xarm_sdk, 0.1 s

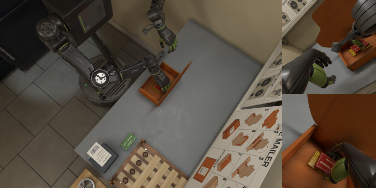R 550 83 833, 0 0 -100, 100 4 0, 47, tips 15 15 124, 21 77 126, 4 77 125, -12 78 122, -27 73 109. L 441 227 959, 11 0 -99, -99 1 -11, 36, tips 15 -21 124, 21 -73 126, 4 -73 125, -12 -73 122, -28 -75 110. Base. Camera 721 -373 1982, -19 26 -95, 76 65 3
right.set_servo_cartesian([550.3, 82.8, 833.4, 179.9, -0.2, 92.1])
right.set_gripper_position(419)
right.move_thumb(14.5, 14.9, 124.2)
right.move_index(21.5, 77.0, 125.6)
right.move_middle(4.4, 77.5, 125.1)
right.move_ring(-12.4, 77.6, 121.5)
right.move_little(-27.2, 73.1, 109.2)
left.set_servo_cartesian([441.4, 227.2, 959.4, -173.6, 0.3, -90.8])
left.set_gripper_position(321)
left.move_thumb(15.2, -21.5, 124.2)
left.move_index(21.3, -72.8, 125.6)
left.move_middle(4.0, -72.6, 125.2)
left.move_ring(-12.2, -73.2, 121.5)
left.move_little(-28.1, -74.6, 109.7)
base.move(0.0, 0.0, 0.0)

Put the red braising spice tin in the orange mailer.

right.set_servo_cartesian([550.4, 82.4, 832.7, 179.9, -0.2, 92.1])
right.set_gripper_position(298)
right.move_thumb(14.5, 16.3, 124.2)
right.move_index(21.4, 76.5, 125.6)
right.move_little(-27.3, 73.0, 109.2)
left.set_servo_cartesian([442.3, 226.6, 959.6, -173.6, 0.3, -90.8])
left.set_gripper_position(325)
left.move_thumb(15.0, -20.6, 124.1)
left.move_index(21.1, -73.0, 125.9)
left.move_little(-28.1, -74.8, 109.7)
base.move(0.0, 0.1, 0.0)
